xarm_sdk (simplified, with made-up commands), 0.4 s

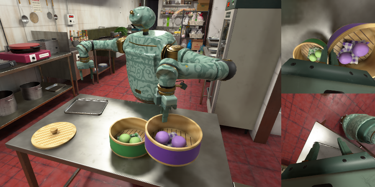R 386 -301 145, 0 0 -100, -96 26 0, 60. L 422 444 167, -2 -1 -100, 49 87 -2, 7. Base. Camera 908 803 554, -63 -65 -42, -72 69 1
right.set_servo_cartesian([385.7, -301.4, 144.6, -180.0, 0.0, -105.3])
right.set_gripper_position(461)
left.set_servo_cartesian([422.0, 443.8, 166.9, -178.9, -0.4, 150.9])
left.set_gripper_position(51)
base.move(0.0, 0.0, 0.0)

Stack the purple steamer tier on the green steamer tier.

right.set_servo_cartesian([385.6, -301.5, 144.2, -180.0, 0.1, -105.3])
left.set_servo_cartesian([475.3, 379.4, 169.4, -179.5, -0.3, 150.4])
left.set_gripper_position(0)
